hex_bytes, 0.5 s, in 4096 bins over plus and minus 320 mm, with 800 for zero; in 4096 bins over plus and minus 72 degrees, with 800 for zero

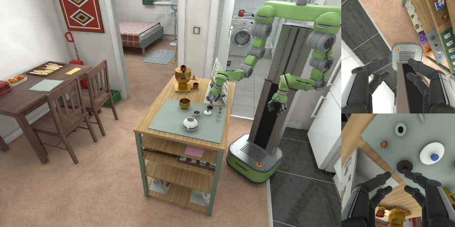R 322 854 1368, -13 95 27, -81 6 -59, 28, tips 19 -22 147, 18 22 146, -18 22 147, -18 -22 147. L 764 858 1210, 0 100 0, -63 0 77, 40, tips 18 28 146, 18 -28 146, -18 -28 146, -18 28 146. Base. Camera 1794, -1 58 81, 100 2 0

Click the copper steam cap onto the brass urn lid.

92B7238157F57B88EAC6C800800800800800800800800800800800800800800800800800800AEF800800800800800800800800800800800800800800800
